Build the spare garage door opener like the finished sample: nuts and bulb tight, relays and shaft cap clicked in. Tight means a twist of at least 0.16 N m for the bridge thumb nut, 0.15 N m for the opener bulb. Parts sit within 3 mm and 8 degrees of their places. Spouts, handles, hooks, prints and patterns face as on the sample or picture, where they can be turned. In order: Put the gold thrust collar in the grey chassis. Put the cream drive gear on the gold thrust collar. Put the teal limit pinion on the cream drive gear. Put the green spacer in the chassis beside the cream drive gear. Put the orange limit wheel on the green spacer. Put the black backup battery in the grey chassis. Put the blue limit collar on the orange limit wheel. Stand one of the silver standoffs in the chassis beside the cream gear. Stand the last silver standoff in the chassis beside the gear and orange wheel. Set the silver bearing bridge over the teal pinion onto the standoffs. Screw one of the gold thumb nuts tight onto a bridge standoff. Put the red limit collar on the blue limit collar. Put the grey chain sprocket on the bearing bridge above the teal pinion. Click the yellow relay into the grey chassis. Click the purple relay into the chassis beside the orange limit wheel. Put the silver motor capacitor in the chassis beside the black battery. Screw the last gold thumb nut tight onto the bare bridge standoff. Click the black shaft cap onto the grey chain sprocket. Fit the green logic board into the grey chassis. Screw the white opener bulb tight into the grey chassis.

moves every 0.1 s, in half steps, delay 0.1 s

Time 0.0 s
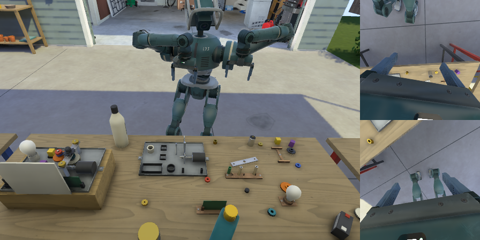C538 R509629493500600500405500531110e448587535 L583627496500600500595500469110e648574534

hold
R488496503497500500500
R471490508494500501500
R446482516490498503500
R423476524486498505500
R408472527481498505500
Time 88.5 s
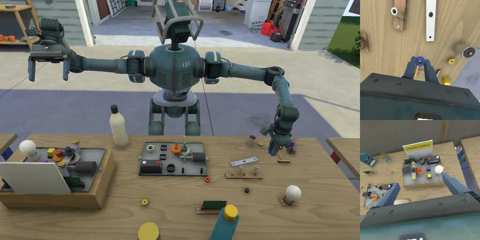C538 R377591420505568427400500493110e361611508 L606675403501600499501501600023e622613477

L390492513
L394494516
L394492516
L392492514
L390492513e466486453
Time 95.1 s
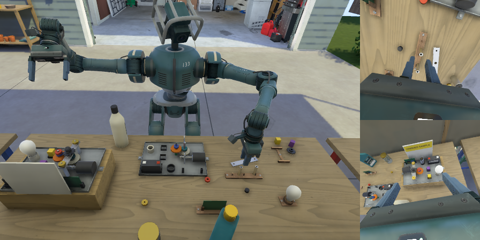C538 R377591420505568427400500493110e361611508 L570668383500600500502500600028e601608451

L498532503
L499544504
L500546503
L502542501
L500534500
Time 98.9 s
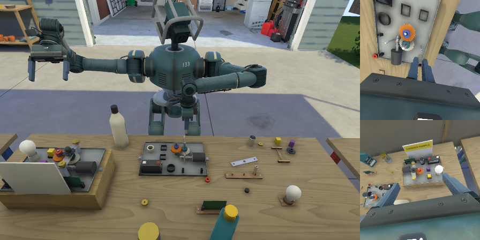C538 R376591420505568427400500493110e361611508 L509659428500600500502500600011e583597442

hold
hold
L498516499
L498530499
L498530499
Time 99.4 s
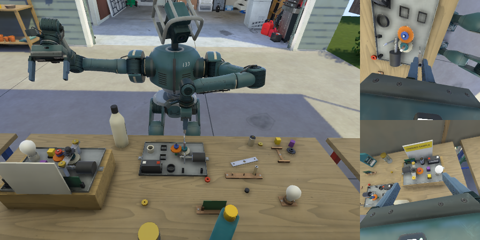C538 R377591420505568427400500493110e361611508 L508661429500600500502500600011e582598442

L498522499
L500516500
L500514500
L500508500
hold
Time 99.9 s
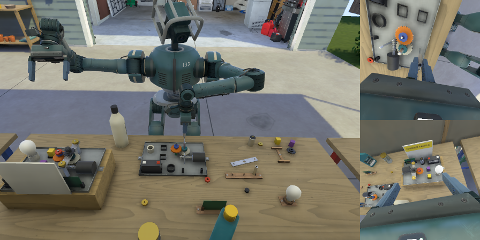C538 R377591420505568427400500493110e361611508 L508666429500600500502500600011e581601441

hold
L501514498
L501532498
L500548500
L500556500
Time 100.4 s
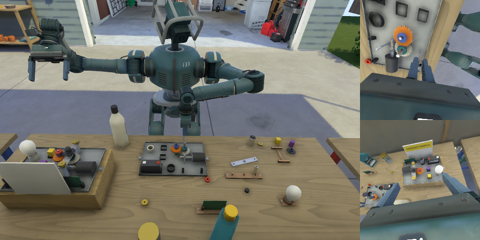C538 R377591420505568427400500493110e361611508 L508671429500600500502500600011e581603440

L500556500
L500550500
L500536500e495514496
L500522500500500500510e494504498
L498508499500500500509
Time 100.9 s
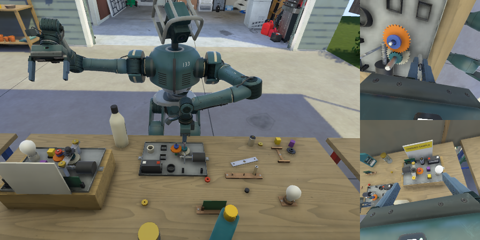C538 R377591420505568427400500493110e361611508 L508683429500600500502500600011e580609439

L500502500
hold
hold
L500500500
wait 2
L500482500
L500460500
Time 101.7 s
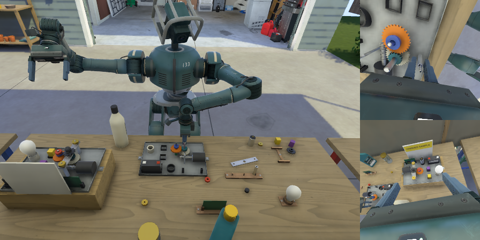C538 R377591420505568427400500493110e361611508 L508684429500600500502500600020e580609439

L504432498
L512420494500500500508
L536432480
L564456464
L581482452
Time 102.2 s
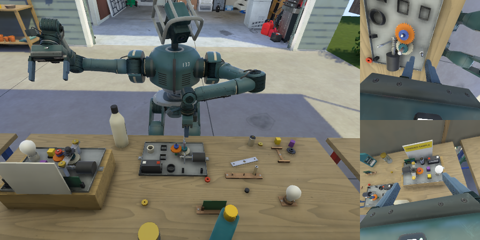C538 R376591420505568427400500493110e361611508 L511668427500600500502500600028e585602442

L586496448
L589504448e555508533
L590504446e550504534
L589504448
L586502448
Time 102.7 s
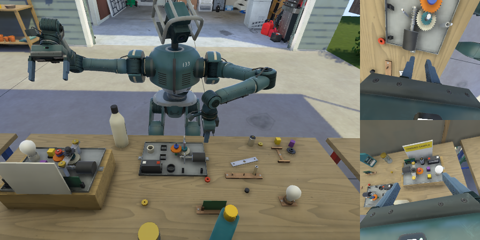C538 R377591420505568427400500493110e361611508 L534666414500600500502500600028e600603451

L589504448500500500500
L589504448
L590504446
L588504447
L589504448
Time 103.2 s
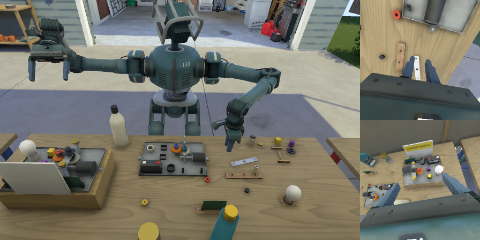C538 R377591420505568427400500493110e361611508 L558667400500600501502499600028e607607457

L589502448497500500500e505500504
L584502449
L575502452
L558502464
L540502475
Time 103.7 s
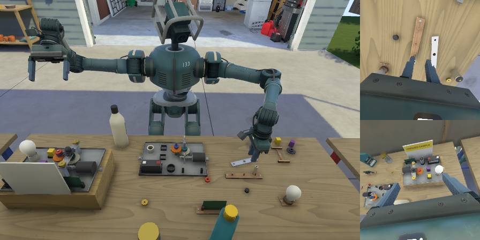C538 R377591420505568427400500493110e361611508 L581668387500600500502500600028e608608457

L520500488
hold
hold
hold
L500514503
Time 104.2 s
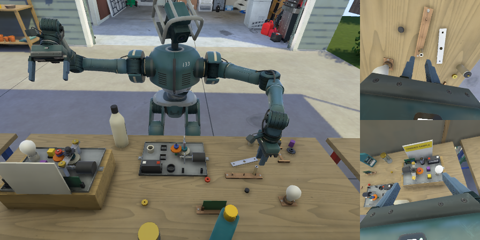C538 R376591420505568427400500493110e361611508 L587668384500600500502500600028e607609456

L499530504
L499544504
L499550504
L500544503
L500534500
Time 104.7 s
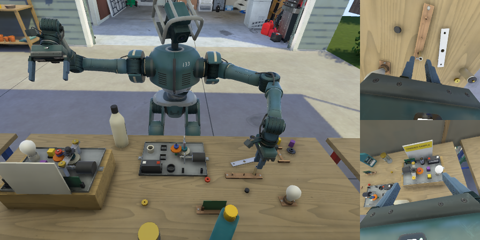C538 R376591420505568427400500493110e361611508 L587676384500600500502500600028e608612456

L500526500
L500522500
L500514500
hold
hold
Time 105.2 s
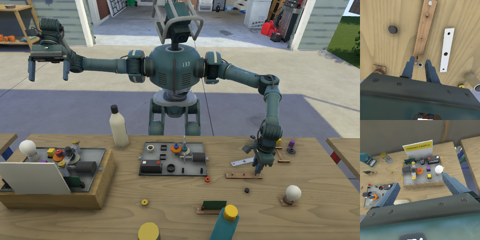C538 R377591420505568427400500493110e361611508 L587683385500600500502500600028e607615456

L500500500500500500480
hold
hold
hold
hold
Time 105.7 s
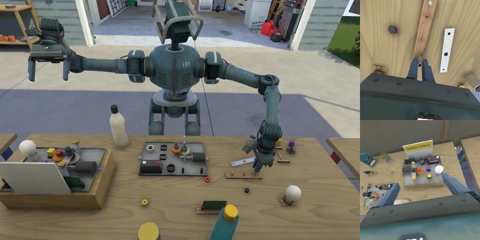C538 R377591420505568427400500493110e361611508 L587683385500600500502500600011e607615456

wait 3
L500478500
L493458502
L468442508
L440442511
L415454517e484472488
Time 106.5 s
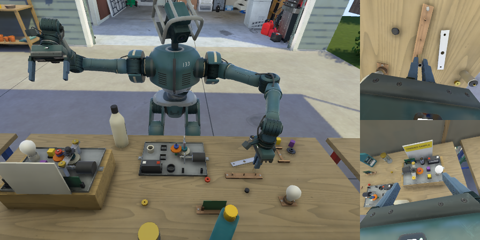C538 R377591420505568427400500493110e361611508 L584676385500600500502500600011e608612456

L401472522
L393480523
L393482520
L394482521
L393482523
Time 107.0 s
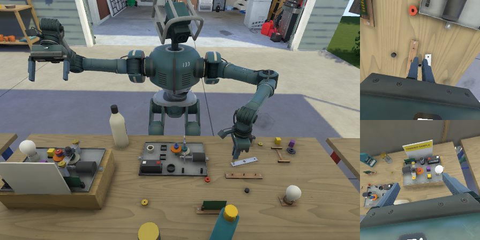C538 R377591420505568427400500493110e361611508 L558667390500600499502501600011e602607452

L394482521
L394482521501500498500e442482467
L394482521e436480468
L394482521e434482471
L398482519e436488475
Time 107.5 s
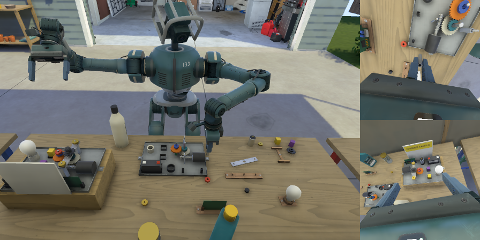C538 R377591420505568427400500493110e361611508 L530663396501600500502500600011e588603443

L407484518e438490479
L425486515e448492485
L451492510e463490492
L476496504e482496496
Le496500499
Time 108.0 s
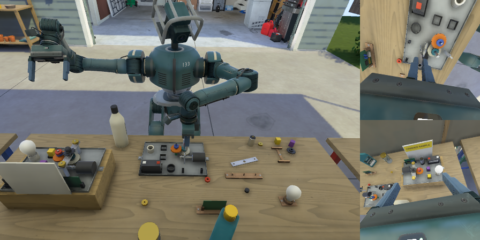C538 R376591420505568427400500493110e361611508 L508659400500600500502500600011e573600438

hold
hold
hold
L503516500
L504530501
L504532501
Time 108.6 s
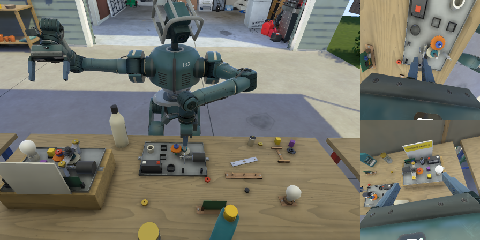C538 R376591420505568427400500493110e361611508 L507660400500600500502500600011e572600438

L502524501
L500520500
L500516500
hold
hold
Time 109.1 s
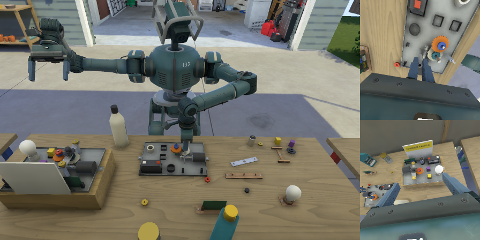C538 R376591420505568427400500493110e361611508 L507666400500600500502500600011e573603437

hold
L501516498
L501532498
L501548498
L501556498
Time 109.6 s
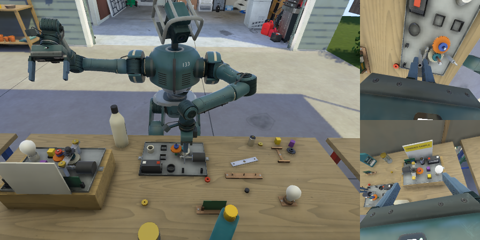C538 R376591420505568427400500493110e361611508 L508670400500600500502500600011e573605437

L501558498
L501550498
L501536498
L501522498500500500509
hold
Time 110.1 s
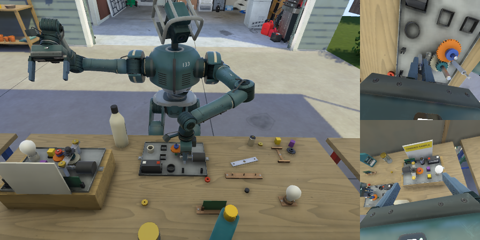C538 R376591420505568427400500493110e361611508 L507683400500600500502500600011e572612436

hold
L500500500
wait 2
L500478500
L502454501
L507426501
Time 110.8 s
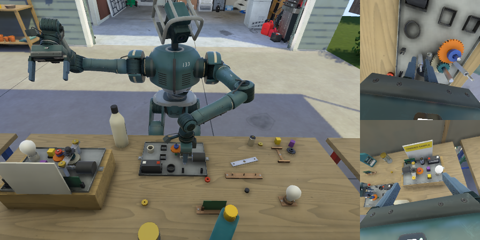C538 R377591420505568427400500493110e361611508 L508683400500600500502500600020e572612436

L520418503500498500521
L554444502500494500500
L589482504500490500500e572484528
L607512503500488500500
L608522506500488500500
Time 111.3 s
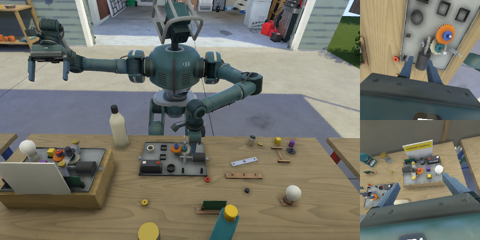C538 R376591420505568427400500493110e361611508 L519668401500600500498500600039e582604440

L608526506503488500500
L609526504502488501500
L609526504500488500500
L607526503500488500500
L604526503500488500500e553508549
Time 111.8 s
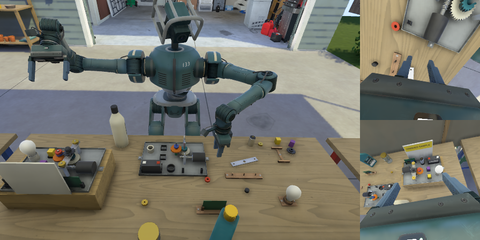C538 R377591420505568427400500493110e361611508 L548674402499600500487500599041e603608452

L607526503500488500500
L604524503500488500500
L596522504500488500500
L574518502501492498500
L552512502500494497500
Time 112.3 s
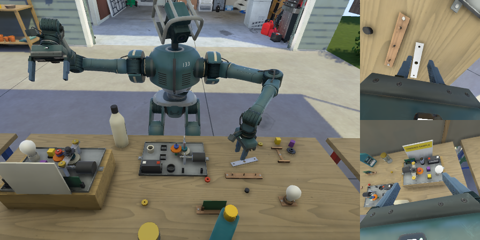C538 R377591420505568427400500493110e361611508 L575681403499600500476500597041e615612466

L524506501
hold
hold
hold
L498516499
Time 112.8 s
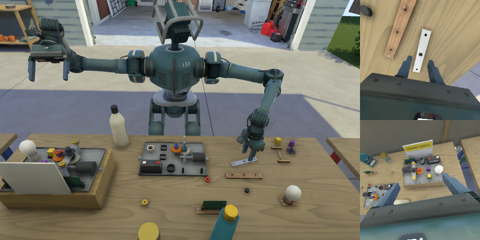C538 R376591420505568427400500493110e361611508 L582683403500600500474500597041e618613468

L497532500
L499542502
L499540502
L500536500
L500528500
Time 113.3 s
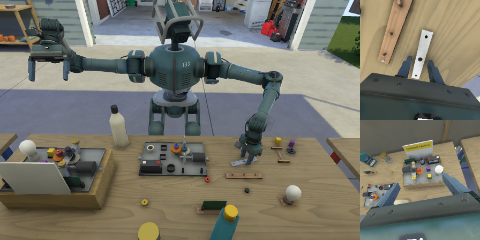C538 R377591420505568427400500493110e361611508 L582691404500600500474500597041e617615467

L500516500
hold
L500506500502500501478
hold
hold
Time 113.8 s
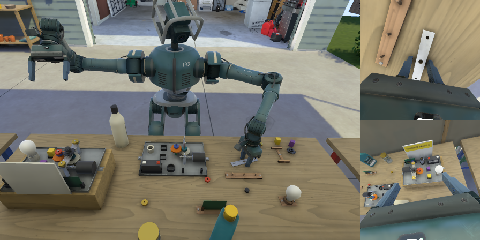C538 R376591420505568427400500493110e361611508 L582693403500600500474500597033e617616467

hold
hold
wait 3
L498486503500498500500
L490466503500496500500
L469450504500484500500e497474498
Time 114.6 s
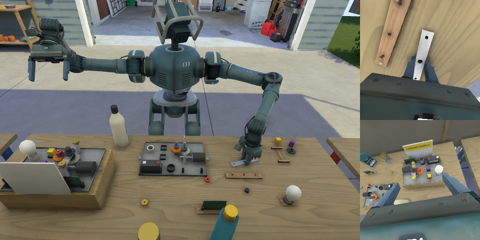C538 R376591420505568427400500493110e361611508 L582693404500600500473500596023e617616467

L445454508500472500500
L430464511500466500500
L426474513502464501500
L426476513502464501500
L426476513500462500500
